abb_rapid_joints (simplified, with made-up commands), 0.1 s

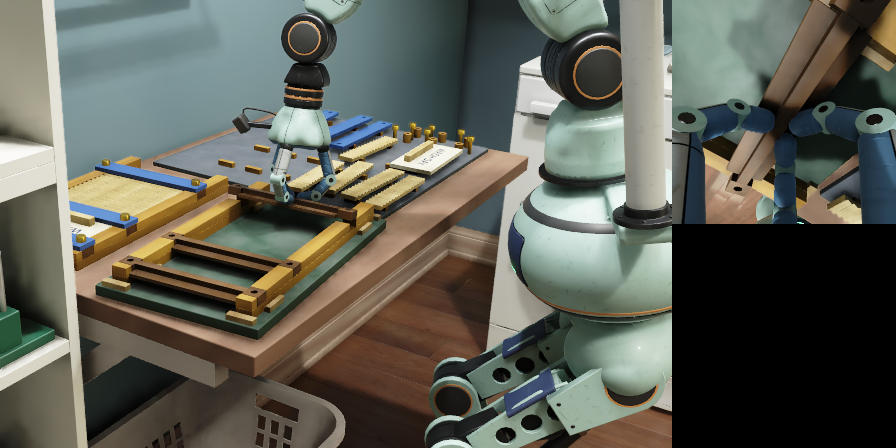R joints -12 19 120 17 27 104, 392 132 52, 4 18 -98, -29 -94 -19, 13, tips 0 -17 133, 11 7 132, -11 8 132. Torso joints 186. Base. Camera 149 1415 550, 12 -92 -38, -99 -15 4
MoveAbsJ [-12.1,19.3,119.6,16.6,27.1,104.1], v10, fine, tool0;
g_MoveTo 13.2;
Set_thumb [0.0,-17.1,132.6];
Set_index [11.0,7.1,131.9];
Set_middle [-11.2,7.8,131.8];
Set_torso [185.6];
Set_base [0.0,0.0,0.0];

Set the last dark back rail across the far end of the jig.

MoveAbsJ [-12.0,19.7,119.6,17.1,26.8,103.5], v20, fine, tool0;
g_MoveTo 10.0;
Set_thumb [0.0,-14.6,131.4];
Set_index [10.7,4.3,130.9];
Set_middle [-10.6,5.7,131.0];
Set_base [0.1,0.0,0.0];
